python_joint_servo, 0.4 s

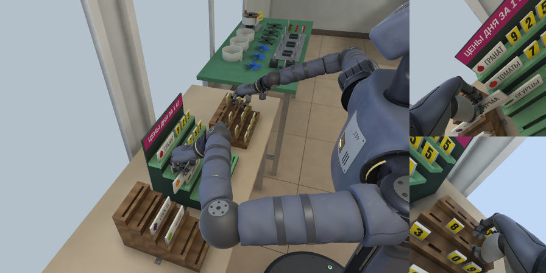R joints -43 75 20 98 40 -22 33, 464 -572 949, 23 -14 -96, 97 -9 24, 19, tips 15 30 124, 24 63 126, 6 64 125, -10 40 66, -22 39 59. L joints 79 13 -95 93 34 -79 78, 587 -32 1021, 15 10 -98, -98 14 -13, 1, tips 15 -38 124, 24 -53 126, 6 -55 125, -10 -40 60, -21 -40 54. Torso joints 802. Base. Camera 333 587 1729, 20 -74 -64, -97 -23 -4
right.servo_j([-0.745, 1.308, 0.347, 1.714, 0.705, -0.382, 0.585])
right.gripper.move(0.019)
right.move_thumb(0.015, 0.030, 0.124)
right.move_index(0.024, 0.063, 0.126)
right.move_middle(0.006, 0.064, 0.125)
right.move_ring(-0.010, 0.040, 0.066)
right.move_little(-0.022, 0.039, 0.059)
left.servo_j([1.382, 0.225, -1.652, 1.621, 0.586, -1.373, 1.366])
left.gripper.move(0.001)
left.move_thumb(0.015, -0.038, 0.124)
left.move_index(0.024, -0.053, 0.126)
left.move_middle(0.006, -0.055, 0.125)
left.move_ring(-0.010, -0.040, 0.060)
left.move_little(-0.021, -0.040, 0.054)
torso.move(0.802)
base.move(0.000, 0.000, 0.000)

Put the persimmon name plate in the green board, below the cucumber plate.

right.servo_j([-0.985, 1.382, 0.464, 1.527, 1.090, -0.159, 0.270])
right.move_index(0.024, 0.062, 0.125)
left.servo_j([1.322, 0.104, -1.682, 1.599, 0.535, -1.446, 1.447])
left.gripper.move(0.000)
left.move_thumb(0.018, -0.059, 0.116)
left.move_index(0.022, -0.042, 0.121)
left.move_middle(0.005, -0.047, 0.120)
left.move_ring(-0.010, -0.042, 0.056)
left.move_little(-0.022, -0.042, 0.051)
torso.move(0.803)
